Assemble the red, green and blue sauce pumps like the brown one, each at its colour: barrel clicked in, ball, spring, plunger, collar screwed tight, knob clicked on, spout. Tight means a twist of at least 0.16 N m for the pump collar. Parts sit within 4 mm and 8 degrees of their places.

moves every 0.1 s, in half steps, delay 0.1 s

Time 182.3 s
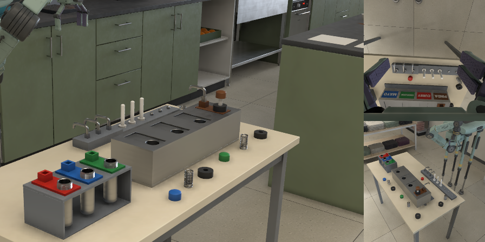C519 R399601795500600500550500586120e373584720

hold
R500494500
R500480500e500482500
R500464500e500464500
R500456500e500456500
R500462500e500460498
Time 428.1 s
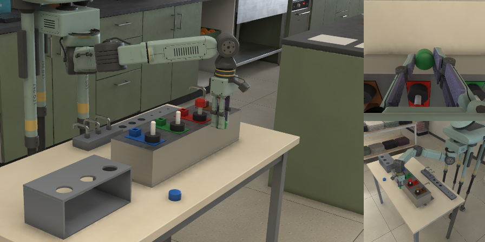C519 R533651708500600500445500417033e444605711

R427430478
R416444475
R412458473
R408474471
R412488473
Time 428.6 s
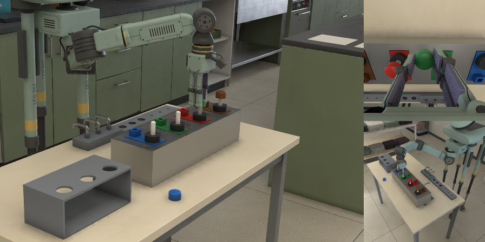C519 R513634702501600500445500417033e426597708

R437512482
R469530490
R490526495
hold
hold
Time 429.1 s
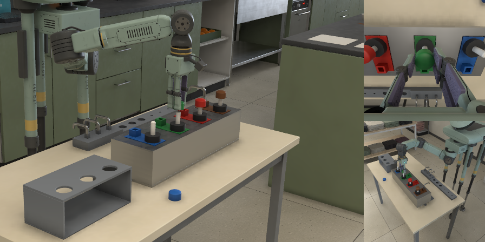C519 R499636697500600500445500417033e412599705

hold
R502508500
R502514498
R502520498
R500522498
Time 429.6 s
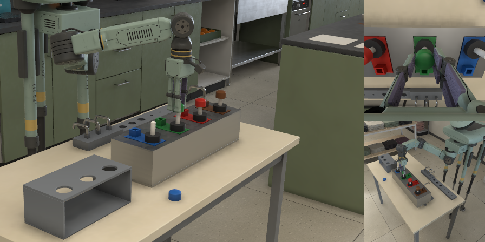C519 R499638697500600500445500417033e412600705

R500522500
R500522500
R500528500
R500536500
hold
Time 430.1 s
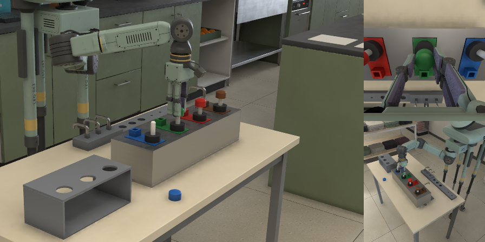C519 R499641697501600499445500417034e412601705

R500532500
R500520500
R500508500
R500504500
hold
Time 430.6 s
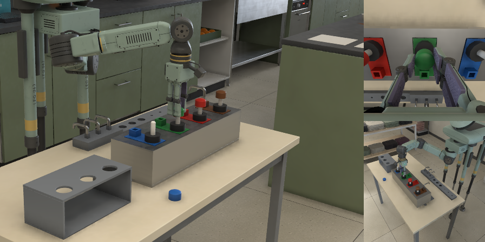C519 R499641697500600500445500417033e411602705

hold
R500502500
R500500500502500500516
hold
hold
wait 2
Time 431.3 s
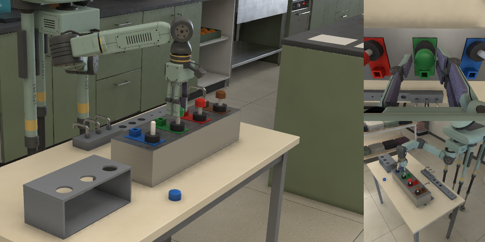C519 R499641697501600500445501417050e412602705

hold
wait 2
R500478500
R500456500
R500448500
R500456500
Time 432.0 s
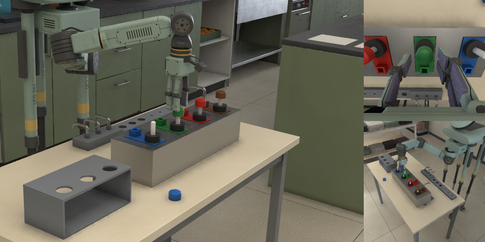C519 R499635697501600500445501417050e412599705

R500474500
hold
hold
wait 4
R500502502
hold
